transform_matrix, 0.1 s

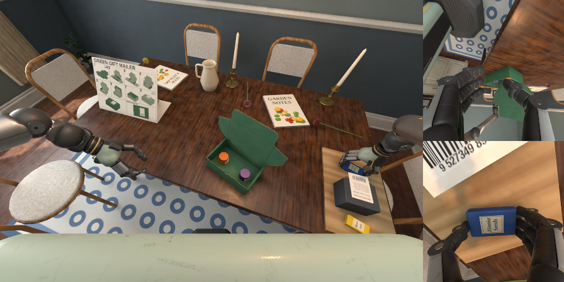R 465 -688 789, 0 0 -100, 66 75 0, 80, tips 0 -52 146, 23 47 147, 0 46 146, -23 46 147. L 401 267 951, -2 -64 -77, 100 -2 -1, 34, tips 0 27 145, 23 -24 146, 0 -25 147, -23 -25 147. Base. Head 0 55. Camera 126 -1 1499, 57 0 -82, 0 -100 0
right matrix: -0.753 0.658 0.003 0.465 0.658 0.753 -0.005 -0.688 -0.005 -0.002 -1.000 0.789; gripper: 0.080; thumb: 0.000 -0.052 0.146; index: 0.023 0.047 0.147; middle: 0.000 0.046 0.146; ring: -0.023 0.046 0.147
left matrix: 0.012 1.000 -0.018 0.401 0.770 -0.021 -0.638 0.267 -0.638 -0.006 -0.770 0.951; gripper: 0.034; thumb: 0.000 0.027 0.145; index: 0.023 -0.024 0.146; middle: 0.000 -0.025 0.147; ring: -0.023 -0.025 0.147
base: 0.000 0.000 0.000
head: 0.001 0.960

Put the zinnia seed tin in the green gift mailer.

right matrix: -0.752 0.659 0.003 0.465 0.659 0.752 -0.005 -0.687 -0.006 -0.001 -1.000 0.828; gripper: 0.065; thumb: 0.000 -0.036 0.145; index: 0.023 0.035 0.146; middle: 0.000 0.034 0.146; ring: -0.023 0.034 0.146
left thumb: 0.000 0.026 0.145; index: 0.023 -0.025 0.147; ring: -0.023 -0.024 0.147
head: 0.002 0.959
